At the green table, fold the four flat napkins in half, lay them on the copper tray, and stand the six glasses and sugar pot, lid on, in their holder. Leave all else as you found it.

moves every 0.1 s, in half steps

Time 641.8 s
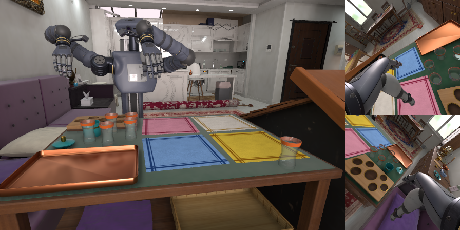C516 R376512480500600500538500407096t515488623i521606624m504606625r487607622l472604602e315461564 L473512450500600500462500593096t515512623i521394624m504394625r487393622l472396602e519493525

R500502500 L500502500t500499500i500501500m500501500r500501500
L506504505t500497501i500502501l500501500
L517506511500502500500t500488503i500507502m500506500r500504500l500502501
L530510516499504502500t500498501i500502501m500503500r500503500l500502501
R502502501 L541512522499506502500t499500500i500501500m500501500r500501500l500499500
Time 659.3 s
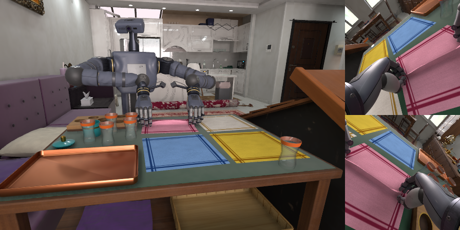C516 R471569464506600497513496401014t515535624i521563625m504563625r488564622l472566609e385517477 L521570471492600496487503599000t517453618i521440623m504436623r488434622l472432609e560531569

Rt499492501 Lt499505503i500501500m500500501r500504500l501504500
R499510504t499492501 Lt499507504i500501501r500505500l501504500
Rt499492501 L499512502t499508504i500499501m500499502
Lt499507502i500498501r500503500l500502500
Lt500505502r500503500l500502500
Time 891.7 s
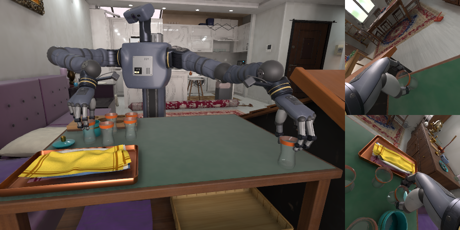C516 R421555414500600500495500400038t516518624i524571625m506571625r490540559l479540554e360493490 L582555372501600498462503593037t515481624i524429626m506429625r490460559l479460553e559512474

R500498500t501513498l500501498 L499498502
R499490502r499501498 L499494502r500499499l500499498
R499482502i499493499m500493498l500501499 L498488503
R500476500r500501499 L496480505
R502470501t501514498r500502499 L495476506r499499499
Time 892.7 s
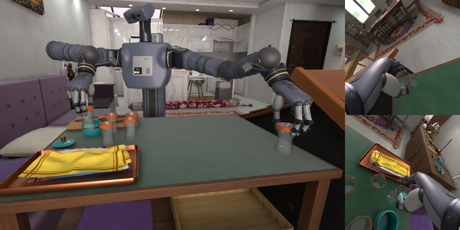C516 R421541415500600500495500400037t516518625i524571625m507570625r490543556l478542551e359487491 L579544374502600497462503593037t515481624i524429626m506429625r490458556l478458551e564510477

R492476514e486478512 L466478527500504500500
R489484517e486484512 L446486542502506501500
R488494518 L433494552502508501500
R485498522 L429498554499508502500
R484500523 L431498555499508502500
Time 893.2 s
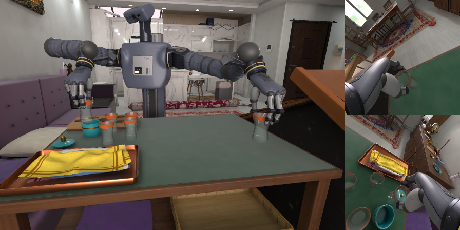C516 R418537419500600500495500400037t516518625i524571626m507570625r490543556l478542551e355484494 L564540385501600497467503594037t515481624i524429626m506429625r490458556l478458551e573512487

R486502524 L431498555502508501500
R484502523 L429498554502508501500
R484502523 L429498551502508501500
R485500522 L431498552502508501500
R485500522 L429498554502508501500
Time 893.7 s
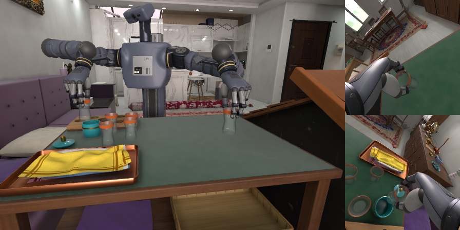C516 R413537426500600500495500400037t516518625i524571626m507570625r490543556l478542551e349484498 L545539400501600497475503597037t515481624i524429626m506429625r490458556l478458551e578513493

R486500524 L432498553500506500500
R484502523 L431498552500506500500
R484502523 L431498552502508501500e498496496
R484502523 L429498554502508501500
R486502524 L431496552502508501500
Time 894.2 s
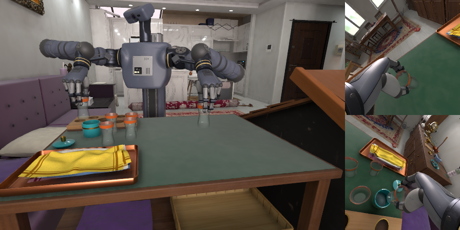C516 R409537432500600500495500400037t516518625i524571626m507570625r490543556l478542551e344484503 L525538415500600497481503598037t515481624i524429626m506429625r490458556l478458551e578514494

R486502524e481490521 L431498552502508501500
R484502523 L431498552500508500500
R485500522 L429498554500508500500
R485502522 L431498552503508500500
R487502523 L431500552503508500500
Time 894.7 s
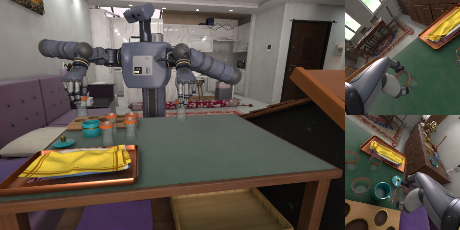C516 R405536438500600500495500400037t516518625i524571626m507570625r490543556l478542551e339484508 L506537429500600497488503599037t515481624i524429626m506429625r490458556l478458551e572517488

R486502524 L431498552500508500500t502485498i499509498r500499500
R487500523 L431498552500508500500
R485500522 L432498553500508500500e457496458
R485502522 L431498552500508500500e458472454
R487502520 L431498552502508501500e456458452
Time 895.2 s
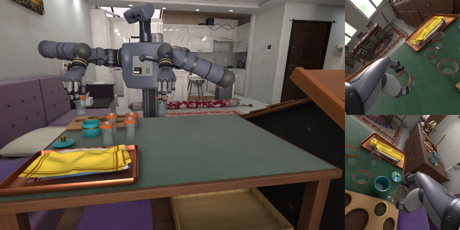C516 R401537444500600500495500400037t516518625i524571626m507570625r490543556l478542551e334484514 L488536442500600497495503600037t516482625i524429626m506430625r490457556l478458551e561518478

R487502520 L431500552502506501500e452450452
R486504524 L435502550500508500500e452450454
R483504528 L441504545500514500500e450452463
R482504529 L445506541502516501500e458454469
R481504531 L448506540502518501500e460454473
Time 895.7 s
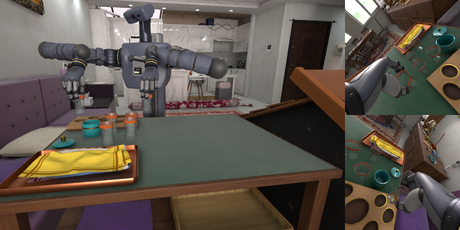C516 R397537451500600500495500400037t516518625i524571626m507570625r490543556l478542551e330485521 L470537456500600497505503600037t516482625i524429626m506430625r490457556l478458551e548506467

R481506531 L448506540500518500500e453452476
R484508530 L446508539500518500500e453450476
R485508529501500498500e485500532 L447508537502516501500e448448479
R483508528 L449508539503516500500e446466481
R486508524 L451510536500516500500e447484483
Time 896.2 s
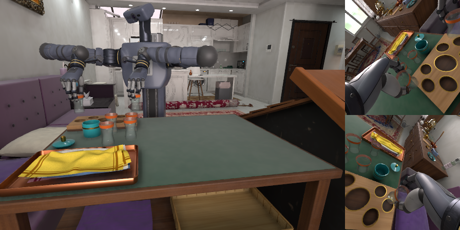C516 R392538459500600500495500400037t516518625i524571626m507570625r490543556l478542551e326486530 L454538468499600497523503597037t516482625i524429626m506430625r490457556l478458551e534494460

R490516523 L457518532500516500500
R492518517 L469518524500512500500
R494522511 L484522513
R498524506 L495524503
R499524502 L499522502
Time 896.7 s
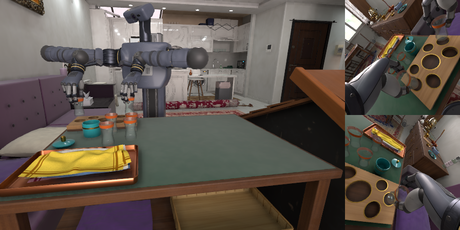C516 R390543464500600500495500400037t516518625i524571626m507570625r490543556l478542551e324489534 L447543473500600497531503595037t516482625i524429626m506430625r490457556l478458551e526497459

R500520500 L500518500
R500516500 L500514500t500484497
R500510500 L500510500
hold
Rt502516497m499493498
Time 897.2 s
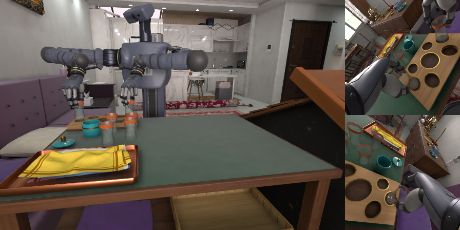C516 R389546463500600500495500400037t516518625i524571626m507570625r490543556l478542551e324490534 L446546473499600497531503595037t516482625i524429626m506430625r490457556l478458551e525499459

R502502501
hold
R500504500 L503504500
R500508500 L503508500
R500510500 L501512498
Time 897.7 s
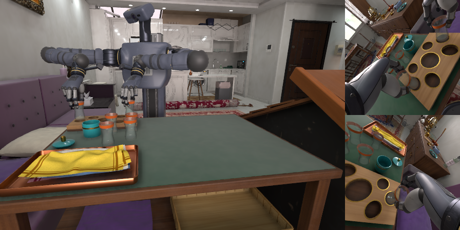C516 R389547463500600500495500400037t517519625i524571626m506570625r490543556l478542551e324490534 L447547473499600497531503595037t515482625i524429626m506430625r490457556l478458551e526499459

R498512499 L500512500
R500512500 L500512500
R500512500 L500512500
R501510498 L500512500
R501510498 L500512500
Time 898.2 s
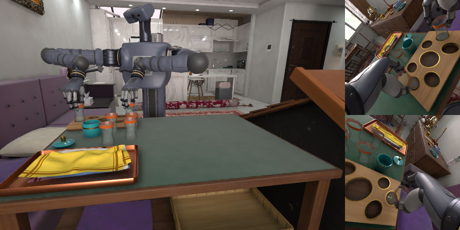C516 R389550463500600500495500400037t517519625i524571626m506570625r490543556l478542551e324492533 L447550473499600497531503595037t515482625i524429626m506430625r490457556l478458551e526501459

R500512500 L500512500
R502512501 L500510500
R502512501t500515497 L500510500
R500512500 L500512500
R500512500 L502512501
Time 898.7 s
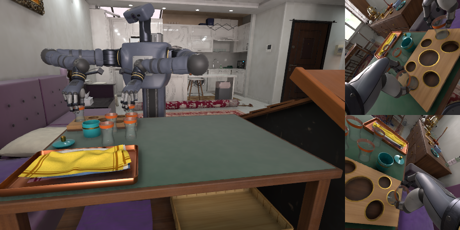C516 R390552463500600500495500400037t516519624i524571626m506570625r490543556l478542551e324493533 L447552473499600497531503595037t515482625i524429626m506430625r490457556l478458551e526503459

R500512500 L502512501
R499512502 L502514501
R500502500 L500502500
hold
hold
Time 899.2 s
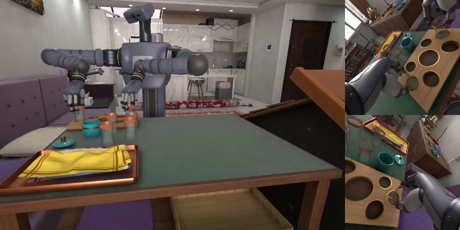C516 R390553463500600500495500400037t516519624i524571626m506570625r490543556l478542551e324493533 L447553473499600497531503595037t515481625i524429626m506429625r490457556l478458551e526503459

L502502501
hold
hold
Rt499510499i499495499m500495499 Lt501490499i499505499m500505499
R499504502t500502500i500499500m500499500 Lt500498500i500501500m500501500
Rt500499500i500501500m500501500 Lt500501500i500499500m500499500
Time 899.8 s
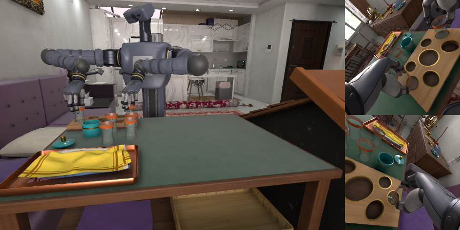C516 R390553463500600500495500400037t516518624i524571626m506570625r490543556l478542551e324493533 L447553473499600497531503595038t515482625i524429626m506429625r490457556l478458551e526503459

Rt500498500i500503500m500503500 Lt500502500i500497500m500497500
Rt500497500i500504500m500504500 Lt500503500i500496500m500496500
R500502500t500495500i500507500m500507500r500499501l500500501 Lt500505500i500493500m500494500r500500501l500500501
Rt500489500i500513500m500513500r500498504l501498503 Lt500511500i500487500m500487500r500502503l500501504
Rt499493500l500499503 Lt500508500r500501503l501503504
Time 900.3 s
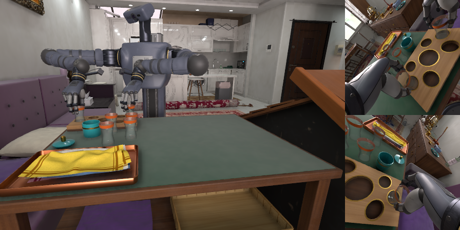C516 R389553463500600500495500400053t516512625i524580626m506580625r490542557l478541552e324493533 L447553473499600497531503595053t515489625i524420626m506421626r490458557l478459552e526503459

Rr500499506l501498505 Lt500504499r500502506l500501504
Rr500499505l500499503 Ll500500502
Rm501501500r500499504l500500503 Lr500500504l500500502
Rr500500502l500500502 Lr500500502
Rr500500502 Lr500500502l501500502
Rr500500502
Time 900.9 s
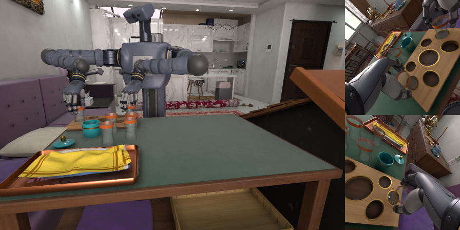C516 R389553463500600500495500400064t515507625i524587626m507587625r490540565l478539558e324493533 L447553473499600497531503595064t515492624i524413626m506414626r490459565l478460558e526503459

Rl501500501 Lr500500502l501500502
R500500500 L500500500
R500494500 L500496500
R500486500 L500488500
R500478500 L502482501
R500472500 L500476503
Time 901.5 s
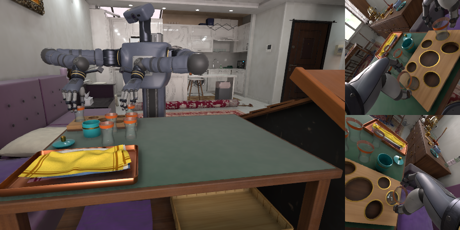C516 R389550463500600500495500400064t515507625i524587626m507587625r490540566l479539559e324492534 L447550473499600497531503595064t515492624i524413626m506414626r490459566l479460559e526502459

R502468501 L500470500
R501464498 L500468497
R503464490 L503470492500502500500
R507468478500498500500 L505474484500504500500
R516478454500492500500 L508484471502508501500
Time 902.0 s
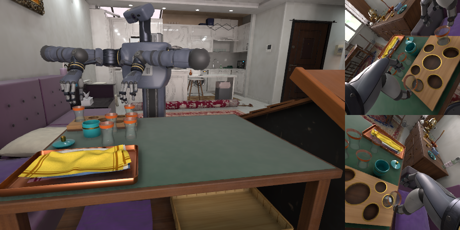C516 R390540461500600500495500400064t515507625i524587626m507587625r490540566l479539559e324488532 L447541471499600497532503595064t515492624i524413626m506414626r490459566l479460559e528497459

R521490435500490500500e523482449 L511494460502512501500e548484510
R524496427500490500500 L514502453500514500500
R526498426497490500500 L514504450500516500500
R524500427497490500500 L513506452503516500500
R522498428500490500500 L513504454503514500500
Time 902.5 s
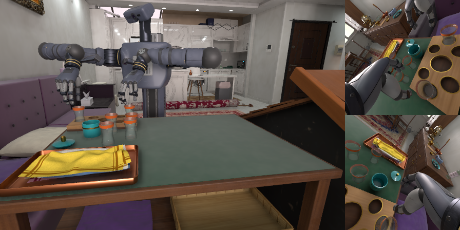C516 R397538442500600500505500400064t515507625i524587626m507587625r490540566l479539559e332486517 L451541458499600499545501589064t515492624i524413626m506414626r490459566l479460559e542496463

R523498426500490500500 L513504454500514500500
R524498427497490500500e538490451 L514504453500514500500
R524498427497490500500 L513506454500514500500
R522498431500490500500 L511510457500512500500e523494510
R518500442500492500500 L508518468500510500500
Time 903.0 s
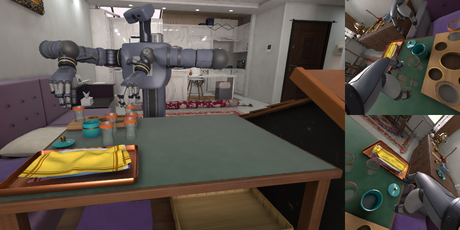C516 R403536421500600501515501401064t515507625i524587626m507587625r490540566l479539559e343485503 L454542446500600500556500583064t515493624i524413626m506414626r490459566l479460559e550497466

R512500456 L506524479500506500500
R509502469498498499500 L503530490
R507500478 L501532496500502500500
R506500482 L500534500
R505500484 L502532501
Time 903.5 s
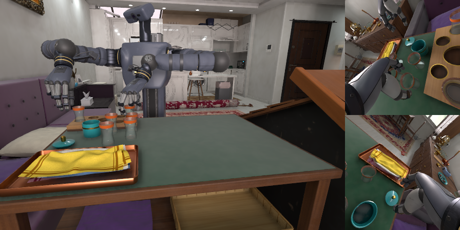C516 R406536413500600500518500402064t515507625i524587626m507587625r490540566l479539559e349486498 L455548443500600500559500581064t515492624i524413626m506414626r490459566l479460559e551500467

R505502484 L500528500
R504502485 L500526500
R503502490 L500520500
R502502494 L499514502
hold
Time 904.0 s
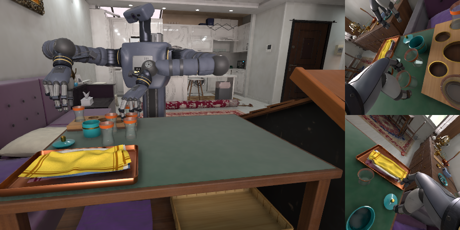C516 R407536409500600500518500402064t515507625i524587626m507587625r490540566l479539559e352487496 L455555443500600500559500581064t515493624i524413626m506414626r490459566l479460559e551504468

hold
Lt500497501m500502500
Lt500493501i499503500m500505500
Lt500494500
Li500503500m500505500
Lt500497500i500504500m500505500
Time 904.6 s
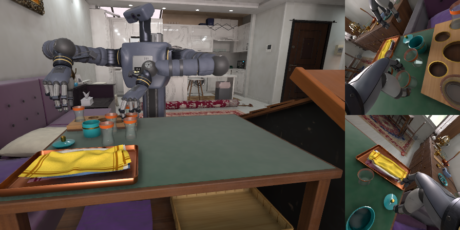C516 R407536409500600500518500402064t515507625i524587626m507587625r490540566l479539559e352487496 L455555443500600500559500581054t516486624i523416626m506419626r490459566l479460559e551504468

Lt499497500m500505500
Lt500496500i500504500m500506500
Lt500496500i500505500m500506500
Lt500496500i500505500m500506500
Lt500496500i500506500m500506500
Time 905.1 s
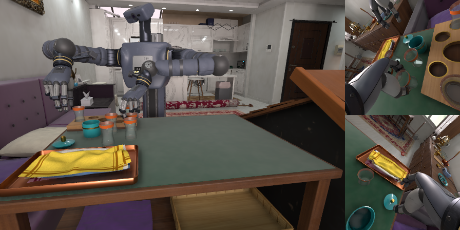C516 R407536409500600500518500402064t515507625i524587626m507587625r490540566l479539559e352487496 L455555443500600500559500581042t515482625i524423626m506427626r490459566l479460559e551504468

Lt500501500i500506500m500501500
Li500507500m500500499
Li500507500
Lt500493499i500502499m500505499r500500499
Lt501486498i499503499m500507499r500500497l500500498
